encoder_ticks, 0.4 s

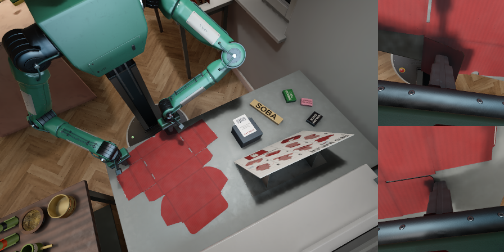R joints -14 31 -23 111 21 -84 30, 329 -271 12, 1 0 -100, 0 -100 0, 0. L joints 58 24 -117 109 44 -60 102, 329 37 47, 0 -13 -99, -1 -99 13, 0. Torso joints 815. Base. Camera 839 -71 1049, -41 18 -89, 58 81 -10
1891,2403,1781,3312,2293,1091,2395,0,2706,2324,722,3290,2546,1362,3207,0,815,0,0,2048

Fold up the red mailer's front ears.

1893,2399,1778,3316,2290,1085,2398,0,2667,2296,725,3223,2530,1395,3192,0,815,0,0,2048
